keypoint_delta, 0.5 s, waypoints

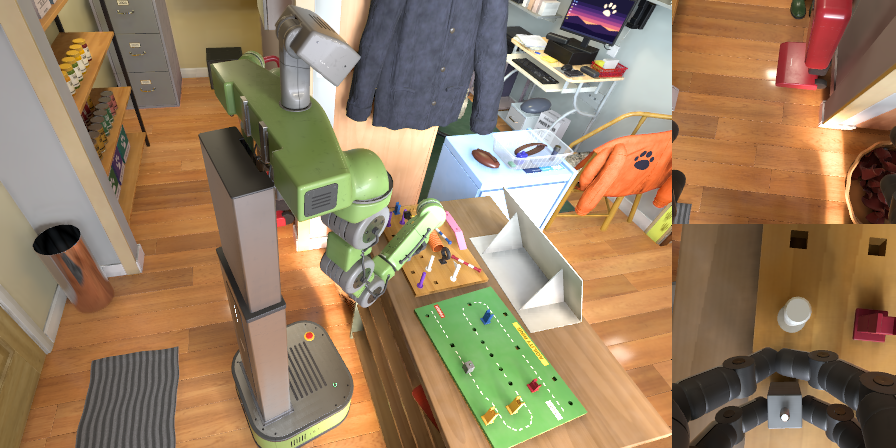R 315 1044 936, -9 97 24, 92 -1 38, 0, tips 18 -9 142, 18 2 140, -18 16 146, -18 -16 146. L -288 779 1416, -16 87 47, 95 0 32, 126, tips 18 74 147, 18 -74 147, -18 -74 147, -18 74 147. Base. Camera 1093, 4 70 71, 100 -6 0

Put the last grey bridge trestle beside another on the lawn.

R500500500t500509496i500487492m500473486r500527487 L500500500 B500500500
